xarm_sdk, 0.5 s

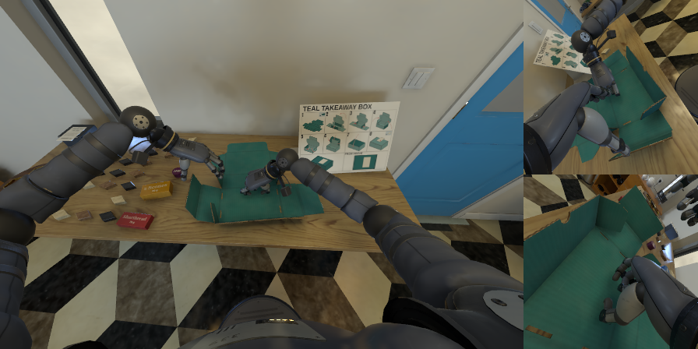R 532 -29 27, 13 0 -99, 0 100 0, 22, tips 16 22 107, 17 73 107, 6 43 74, -10 40 66, -21 39 59. L 514 142 183, -1 2 -100, -4 100 2, 96, tips 15 12 123, 21 -104 125, 4 -106 125, -12 -107 122, -28 -104 102. Base. Head -6 49. Camera 130 -9 614, 65 -7 -76, -11 -99 0
right.set_servo_cartesian([531.8, -28.9, 27.2, -180.0, 7.6, 179.8])
right.set_gripper_position(191)
right.move_thumb(16.3, 21.6, 106.6)
right.move_index(16.5, 73.1, 107.3)
right.move_middle(6.3, 43.0, 73.5)
right.move_ring(-9.6, 40.4, 65.7)
right.move_little(-21.2, 39.4, 59.1)
left.set_servo_cartesian([513.9, 142.2, 183.2, 179.0, -0.8, -177.9])
left.set_gripper_position(850)
left.move_thumb(15.3, 11.9, 123.1)
left.move_index(21.3, -103.9, 124.8)
left.move_middle(3.8, -106.2, 125.2)
left.move_ring(-12.3, -106.6, 121.8)
left.move_little(-28.4, -104.4, 102.2)
base.move(0.0, 0.0, 0.0)
head.move(-6.2, 49.1)

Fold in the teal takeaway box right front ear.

right.set_servo_cartesian([490.3, -75.8, 92.5, -187.3, 3.9, 153.6])
right.set_gripper_position(253)
right.move_thumb(15.8, 17.1, 107.2)
right.move_index(15.9, 76.7, 107.3)
right.move_middle(6.3, 44.0, 74.4)
right.move_ring(-9.6, 40.5, 66.1)
right.move_little(-21.1, 39.4, 59.8)
left.set_servo_cartesian([463.4, 95.1, 159.4, 170.2, -2.8, -145.7])
left.move_thumb(14.9, 11.8, 123.5)
left.move_index(21.0, -105.1, 124.5)
left.move_middle(3.8, -106.4, 125.2)
left.move_ring(-12.3, -106.8, 121.7)
left.move_little(-28.3, -104.6, 102.3)
